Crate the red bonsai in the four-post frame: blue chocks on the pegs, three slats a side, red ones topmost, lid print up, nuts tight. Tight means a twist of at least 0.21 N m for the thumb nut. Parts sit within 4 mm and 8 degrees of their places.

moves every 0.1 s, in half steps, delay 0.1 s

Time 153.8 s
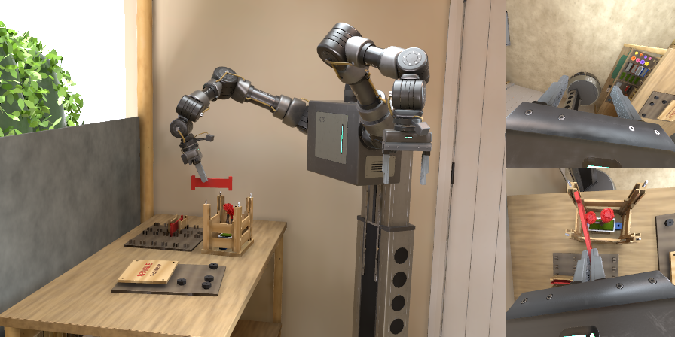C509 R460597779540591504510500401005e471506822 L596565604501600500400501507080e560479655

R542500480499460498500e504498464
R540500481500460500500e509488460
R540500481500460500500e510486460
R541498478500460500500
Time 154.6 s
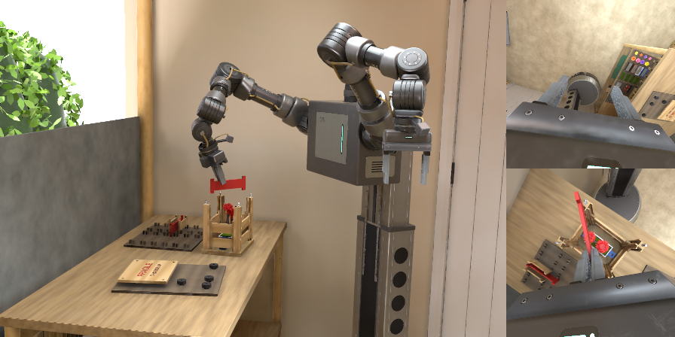C509 R477597771532591526563500422005e475502806 L596565604501600500400501507080e560479655

R539498479500460500500
R539500479500460500500
R539500479500460500500
R536500478500460500500
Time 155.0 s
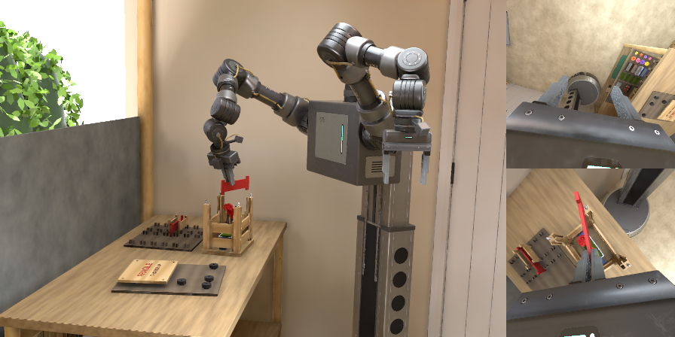C509 R484597767523591534583500444005e479499796 L596565604501600500400501507080e560479655

R538500477500460500500
R538502477500460500500
R535504480499462498500
R526520484499472498500
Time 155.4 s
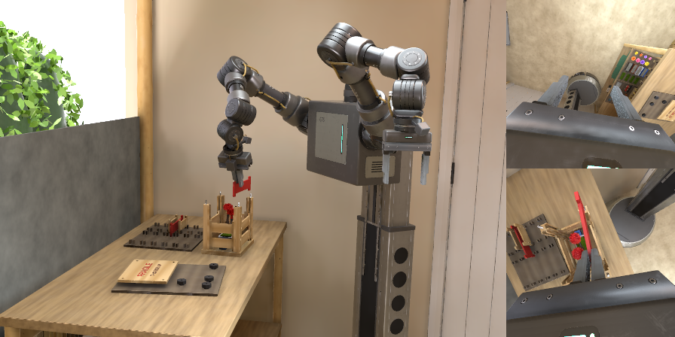C509 R492598762513591539595500469005e484497787 L596565604501600500400501507080e560479655

R515532490500484500500
R507528497
R500512500500498500500e503502492
hold
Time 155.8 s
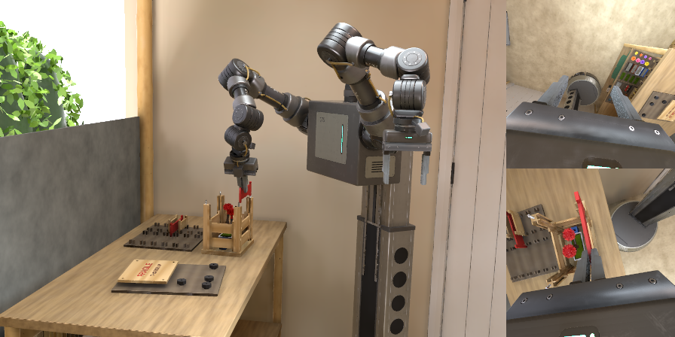C509 R494602761510591540597500476005e485500784 L596565604501600500400501507080e560479655

hold
hold
hold
R498510501
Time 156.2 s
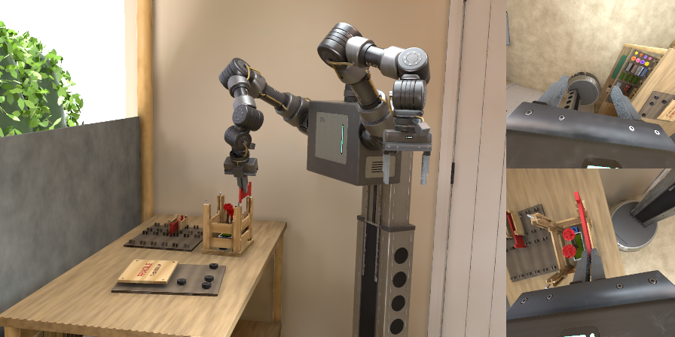C509 R494602761510591540597500476005e485500783 L596565604500600500400500507080e560479655

R497520503498498501500
R499528503
R498532501
R500544500
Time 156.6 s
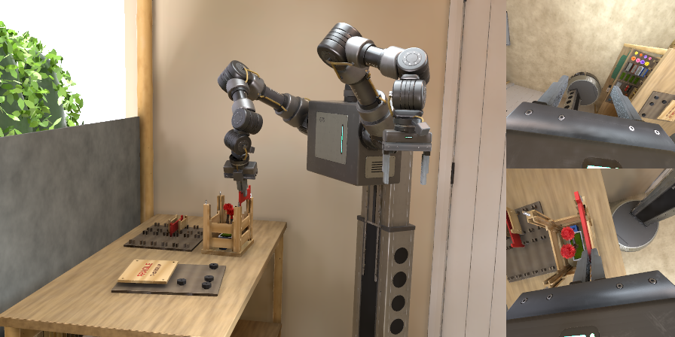C509 R494606761509591539597500477005e484502783 L596565604501600500400500507080e560479655

R500554500
R500552500
R498542501
R500524500
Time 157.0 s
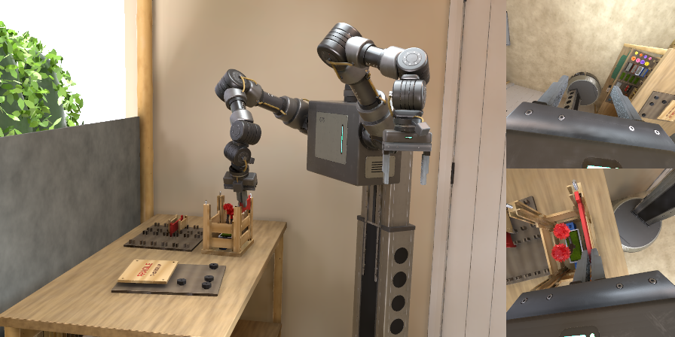C509 R494617761510591540597500477005e481511780 L596565604501600500400501507080e560479655

hold
hold
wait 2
R500500500500500500511
hold
